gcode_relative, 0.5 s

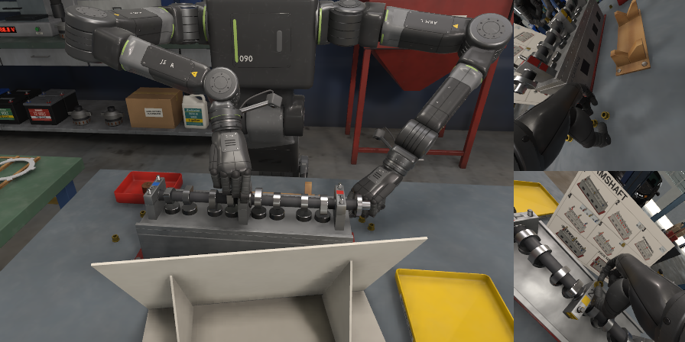R 473 6 161, 0 1 -100, 96 28 0, 2, tips 18 34 106, 19 58 109, 7 45 62, -10 43 56, -22 42 51. L 316 280 19, 0 0 -100, -50 86 0, 24, tips 17 -20 106, 17 -74 108, 6 -44 74, -10 -40 66, -21 -39 59. Base. Camera 1079 128 582, -86 -13 -50, -13 99 -2

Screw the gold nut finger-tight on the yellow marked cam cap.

T1 G91 G1 X-3.6 Y-0.2 Z0.4 A-0.2 B0.0 C-59.8 S0.5
T2 G91 G1 X-0.3 Y0.3 Z0.0 A0.0 B0.0 C0.0 S23.5
